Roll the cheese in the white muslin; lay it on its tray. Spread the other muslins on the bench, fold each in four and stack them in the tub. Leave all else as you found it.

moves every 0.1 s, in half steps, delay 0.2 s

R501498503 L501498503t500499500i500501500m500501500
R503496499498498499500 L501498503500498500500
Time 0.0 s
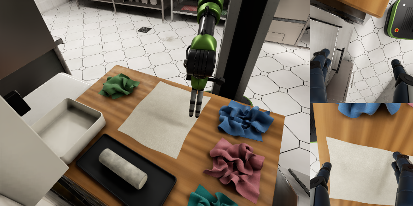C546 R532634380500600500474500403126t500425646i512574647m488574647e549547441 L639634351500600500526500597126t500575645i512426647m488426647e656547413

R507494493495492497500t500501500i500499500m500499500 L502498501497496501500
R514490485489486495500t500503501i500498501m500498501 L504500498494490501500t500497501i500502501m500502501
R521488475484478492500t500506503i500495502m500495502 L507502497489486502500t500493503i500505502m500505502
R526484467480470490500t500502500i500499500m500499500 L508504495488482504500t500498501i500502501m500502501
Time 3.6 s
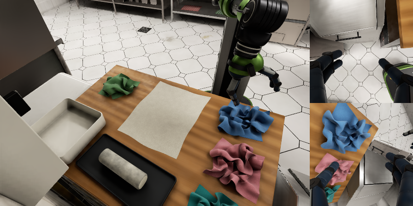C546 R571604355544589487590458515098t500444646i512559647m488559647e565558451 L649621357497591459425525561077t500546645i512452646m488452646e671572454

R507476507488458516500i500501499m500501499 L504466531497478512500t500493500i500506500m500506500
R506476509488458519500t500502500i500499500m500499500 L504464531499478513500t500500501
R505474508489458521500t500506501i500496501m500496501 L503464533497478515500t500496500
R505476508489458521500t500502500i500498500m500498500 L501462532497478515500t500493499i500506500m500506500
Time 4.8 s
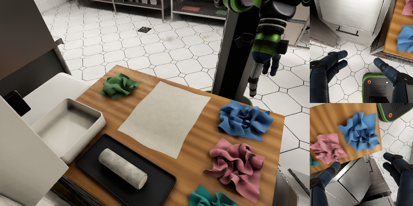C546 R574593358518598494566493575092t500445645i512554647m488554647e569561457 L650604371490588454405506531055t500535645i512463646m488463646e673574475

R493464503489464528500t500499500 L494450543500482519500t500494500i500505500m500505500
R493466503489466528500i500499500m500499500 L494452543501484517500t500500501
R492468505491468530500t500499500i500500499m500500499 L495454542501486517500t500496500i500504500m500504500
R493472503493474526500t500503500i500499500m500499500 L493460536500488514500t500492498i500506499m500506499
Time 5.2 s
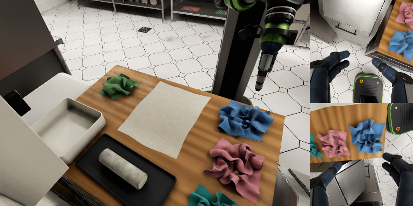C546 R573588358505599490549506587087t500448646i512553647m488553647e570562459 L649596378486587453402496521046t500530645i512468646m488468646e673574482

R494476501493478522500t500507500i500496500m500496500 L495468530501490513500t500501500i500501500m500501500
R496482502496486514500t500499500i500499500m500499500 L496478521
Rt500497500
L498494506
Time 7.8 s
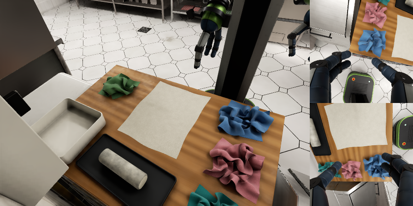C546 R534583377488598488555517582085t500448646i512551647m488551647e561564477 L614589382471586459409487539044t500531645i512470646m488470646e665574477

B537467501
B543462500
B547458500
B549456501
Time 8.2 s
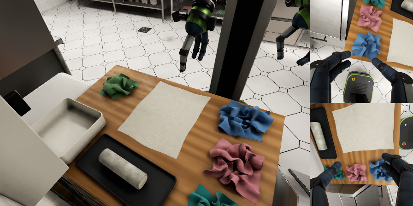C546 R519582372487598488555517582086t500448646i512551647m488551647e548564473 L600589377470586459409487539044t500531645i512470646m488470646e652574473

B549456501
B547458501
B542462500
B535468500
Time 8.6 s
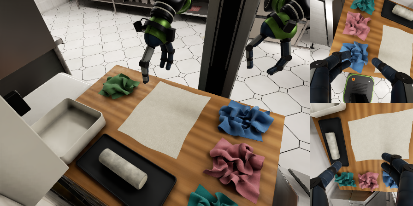C546 R492583362488599488555517582086t500448646i512551647m488551647e523564464 L573589368471586459409487538044t500531645i512470646m488470646e627574465

B527476500
B518484501
hold
hold
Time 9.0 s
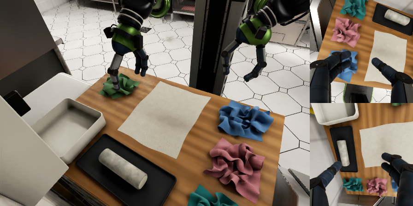C546 R474583357488599488555517582086t500448646i512551647m488551647e504564458 L555589362471586459408488538044t500531645i512470646m488470646e608574459

hold
hold
hold
hold
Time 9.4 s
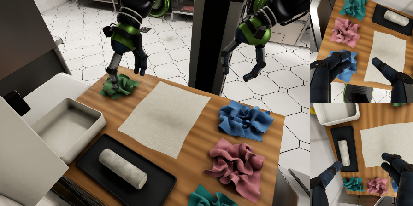C546 R476582357488598488555517582086t500448646i512551647m488551647e501564457 L556589363471586459408487538044t500531645i512470646m488470646e605574458

hold
hold
hold
hold
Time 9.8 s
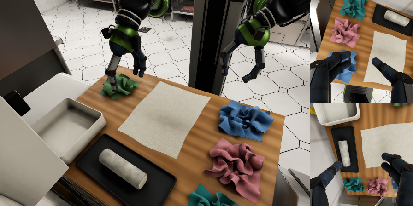C546 R474583356488599488555517582086t500448646i512551647m488551647e501564457 L555589362471586459408487538044t500531645i512470646m488470646e605574457

hold
hold
hold
hold
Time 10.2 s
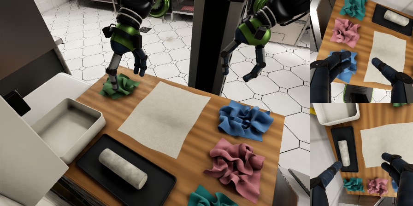C546 R475583356488598488555517582086t500448646i512551647m488551647e501564457 L556589362471586459408487538044t500531645i512470646m488470646e605574458

R501502503 L501502503
R502512504e500512500 L501512503e500514500
R502526504e500528500 L502526504e499530497
R501544503e498546499 L501544503e499546497
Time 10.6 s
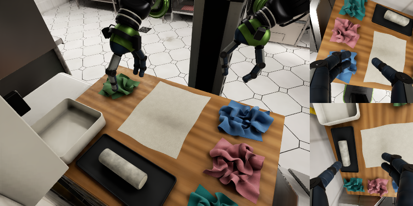C546 R475583356488599488555517582086t500448646i512551647m488551647e501564457 L555589362471586459408487538044t500531645i512470646m488470646e605574458

R499560502e500554500 L501560503e500554500
R499568502e499558502 L499568502e501556503
R499566502e501558503 L499566502e501556503
R500558504e500556500 L501558503e500556500
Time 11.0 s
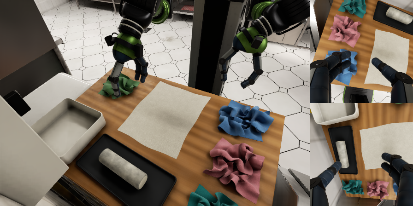C546 R475590356488598488555517582086t500448646i512551647m488551647e501569457 L556597362471586459408487538044t500531645i512470646m488470646e605579458

R501552503e498556499 L501552503e499556497
R501554503e500556500 L501554503e499556497
R501554503e499556497 L501554503e499556497
R501556503e498556499 L501556503e499558497
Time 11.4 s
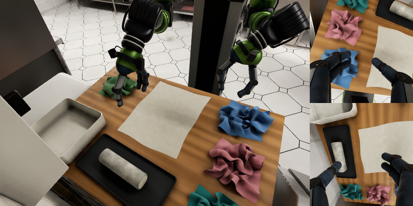C546 R475600356488599488555517582086t500448646i512551647m488551647e501578457 L556606362471586459408487538044t500531645i512470646m488470646e606588458

R501556503e498558499 L501556503e499558497
R501556503e499558497 L501556503e499558497
R501550503e499556497 L501550503e500558496
R501540503e499552494 L501540503e498556492
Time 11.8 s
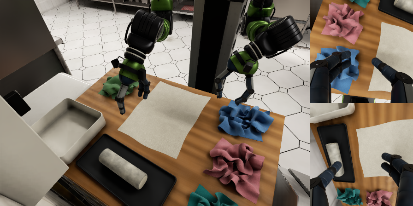C546 R475609356488599488555517582086t500448646i512551647m488551647e501587457 L556615362471586459408487538044t500531645i512470646m488470646e606597458

L499524502e498540492
hold
R499502502
hold
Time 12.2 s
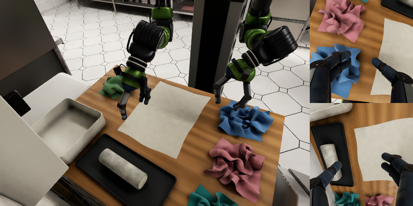C546 R475615356488599488555517582086t500448646i512551647m488551647e501596457 L556621362471586459408487538044t500531645i512470646m488470646e605605458

hold
R498500492 L501500503
R495500478498500499500
R489500457496500500500
R486502441
R483506427494500498500
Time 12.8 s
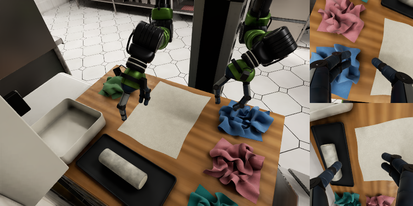C546 R474615355488599488555517582086t500448646i512551647m488551647e501596456 L556622362471586459408487538044t500531645i512470646m488470646e605606458

R481508419493500500500t500501500i500499500m500499500
R480514416491500499500
R480518416491500499500
R479524418491498499500
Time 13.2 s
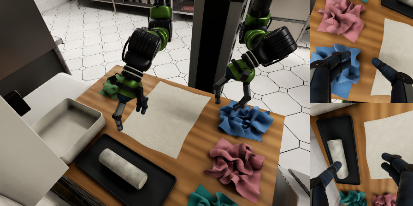C546 R472616344489598485555518582085t500448646i512551647m488551647e499591448 L556622362471586459408487538044t500531645i512470646m488470646e605606458

R478528419492498502500
R478536424492500502500t500504500i500497500m500497500
R478544427492500502500t500503500
R481558438493500503500t500505500i500496500m500496500
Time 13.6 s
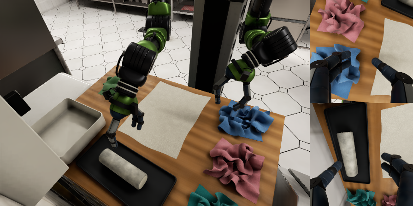C546 R469620331489598482555521581084t500449646i512550647m488550647e498585440 L556622362471586459408487538044t500531645i512470646m488470646e605606458

R482568450493500503500t500511500i500491500m500491500
R487574465t500503500i500498500m500498500
R489574476t500506500i500494500m500494500
R493564486t500497500i500501500m500501500
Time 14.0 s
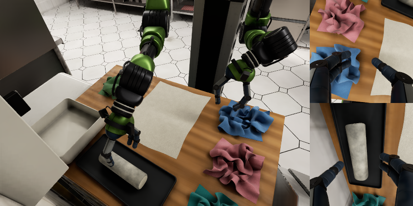C546 R466628320488597479554524580073t500455646i512545647m488545647e496576431 L556622362471586459408487538044t500531645i512470646m488470646e605606458

R494550494
R497530498
R499514502
hold
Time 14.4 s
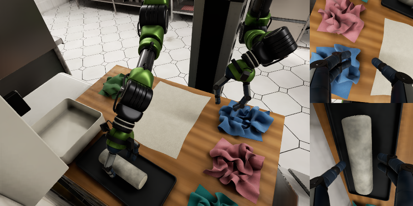C546 R464639316487597478554526580069t500457646i512543647m488543647e495570426 L556622362471586459408487538044t500531645i512470646m488470646e605606458

hold
hold
Rt500505500i500495500m500495500
hold
Rt500505500i500495500m500495500
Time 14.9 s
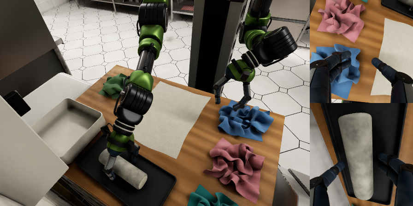C546 R464641316487597477554526580071t500455646i512543647m488543647e494569425 L556622362471586459408487538044t500531645i512470646m488470646e605606458

Rt500505500i500495500m500495500
Rt500505500i500495500m500495500
Rt500505500i500495500m500495500
Rt500505500i500495500m500495500
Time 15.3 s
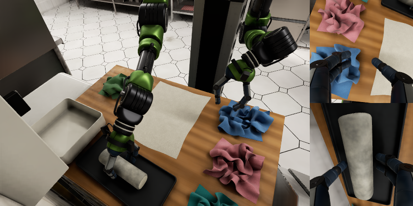C546 R464641316487597477554526580060t500461646i512538647m488538647e494569425 L556622362471586459408487538044t500531645i512470646m488470646e605606458

Rt500505500i500495500m500495500
Rt500500499i500495500m500495500
Rt500501500i500499500m500499500
Rt500508498i500496499m500496499
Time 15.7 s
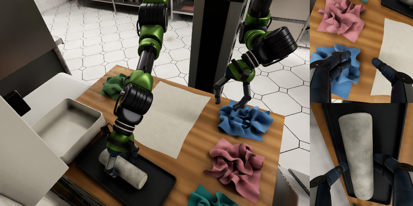C546 R464641316487597477554526580049t500466646i512532647m488532647e494569425 L556622362471586459408487538044t500531645i512470646m488470646e605606458

Rt500515497i500492498m500492498
Rt500517496i500489498m500489498
Rm500488497
Ri500487497m500487497
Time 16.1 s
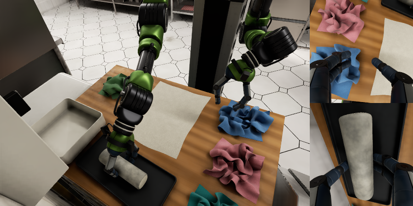C546 R464641316487597477554526580046t500468645i512531646m488531646e494569425 L556622362471586459408487538044t500531645i512470646m488470646e605606458

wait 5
R500496504
hold
hold
hold
R501484506
R502470508
R507448514501500498500
R515434524504500498500
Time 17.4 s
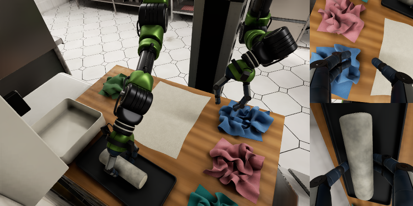C546 R464641316487597478554526580045t500468645i512531646m488531646e494569425 L556622362471586459408487538044t500531645i512470646m488470646e605606458

R529432544507498497500
R538442563508498495500
R547458575509498497500
R551472583510498495500
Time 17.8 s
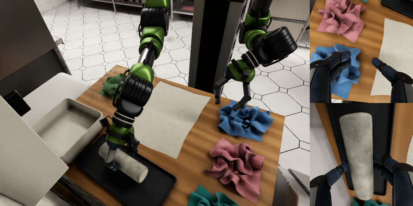C546 R466633319488597479555524580045t500468645i512531646m488531646e496575430 L556622362471586459408487538044t500531645i512470646m488470646e605606458

R554482587510496495500
R555490588509496494500
R555494588508496495500
R555498588508498495500
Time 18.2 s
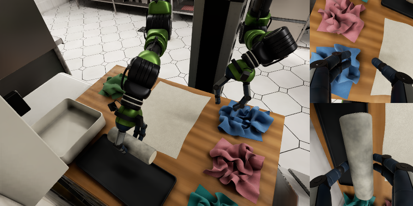C546 R473628330491598483554519582045t500468645i512531646m488531646e499585440 L556622362471586459408487538044t500531645i512470646m488470646e605606458

R555500588509498497500
R555502588509498497500
R555504588507496497500
R555504588507496497500
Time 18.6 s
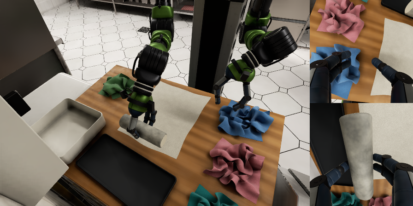C546 R482628344493599487553515584045t500468645i512531646m488531646e502593450 L556622362471586459408487538044t500531645i512470646m488470646e605606458

R554506587507496497500
R554506587507498497500
R554508587507498497500
R554512587505498496500
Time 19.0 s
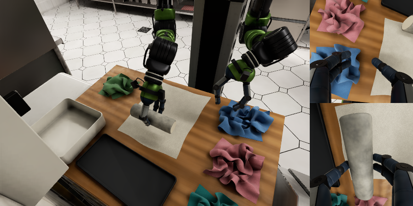C546 R490629358495599490551511585045t500468645i512531646m488531646e505599461 L556622362471586459408487538044t500531645i512470646m488470646e605606458

R552518586505498496500
R549524583
R545532579504500498500
R540538571
